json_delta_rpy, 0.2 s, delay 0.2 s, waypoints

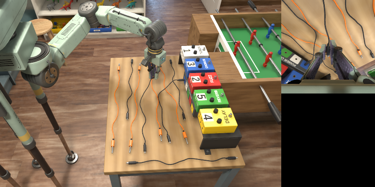R 712 67 96, 3 3 -100, -71 70 0, 11. Base. Camera 583 -745 843, 5 68 -73, 100 -8 0

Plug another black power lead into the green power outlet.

{"arm": {"position": {"x": 26.4, "y": -21.2, "z": -1.0}, "rotation": {"roll": 0.0, "pitch": -0.5, "yaw": -15.5}, "grip": 0.00}, "base": {"forward": -0.1, "left": 0.0, "turn_left": 0.0}}
